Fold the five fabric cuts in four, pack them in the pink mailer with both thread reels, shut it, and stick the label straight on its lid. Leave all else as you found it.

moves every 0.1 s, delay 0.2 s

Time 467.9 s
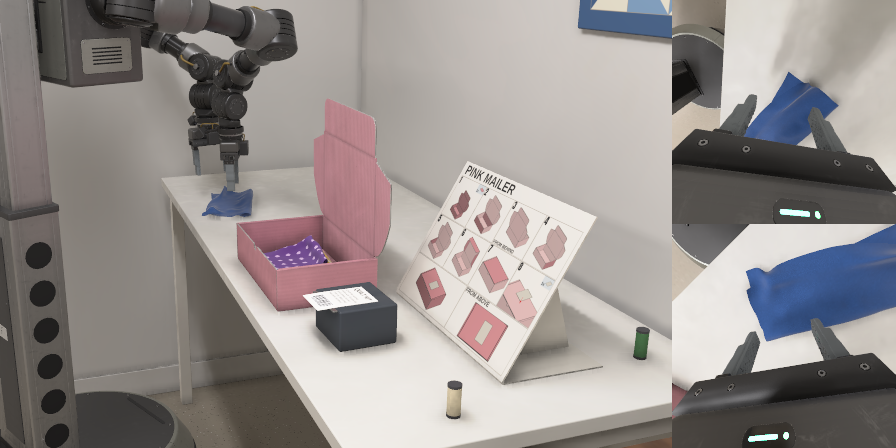C517 R436638800500600500501500600073e467535760 L414638838505600497586497550073e364538865

R511499510500502504500 L496499489498481501500
R508500510500503504500 L498500488498481500500
R506500510500503503500 L500501488498481500500
R503501512500504503500 L502501487498481499500e501506497
R502502513500504503500 L504502486498481499500
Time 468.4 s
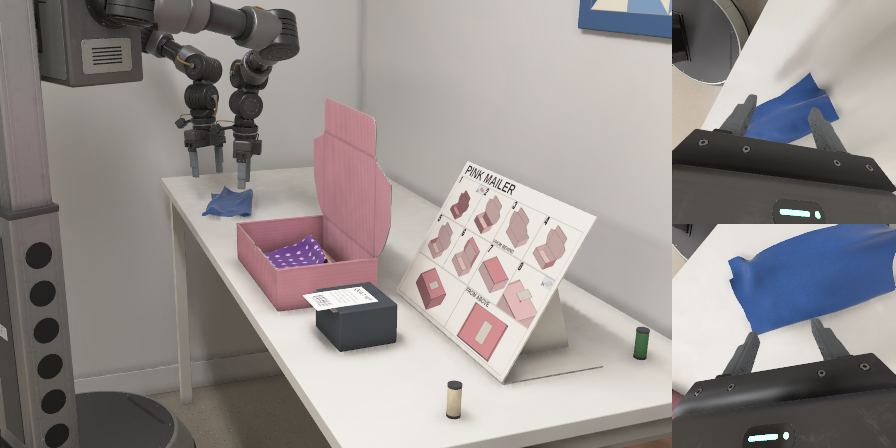C517 R441638806494600500506501600073e467535759 L412638831505600495562500579073e363542865

R501504514501504503500 L504504485498481498500
R501505514501504503500 L504505484499481498500
R501506514501504503500 L505505484499481497500
R500506514500504502500 L505506484499481497500
R499507512500503502500 L506507486500482497500
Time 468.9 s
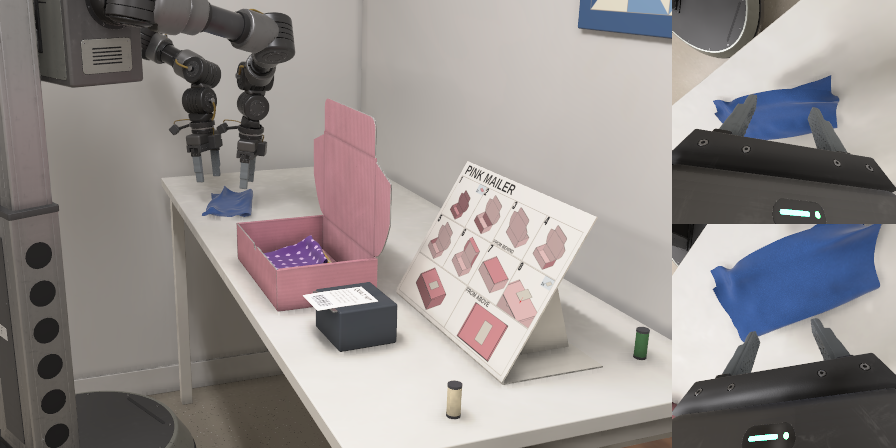C517 R442640813488599501513500599073e464538762 L414640824511599496533501595073e363547862

R498508510500501502500 L505508488500483498500
R498510508500497503500 L506510490500484498500
R498511507501493502500 L506511491500486498500
R497512505501491502500 L507511493500488498500
R496511503500489501500 L506511495500490498500
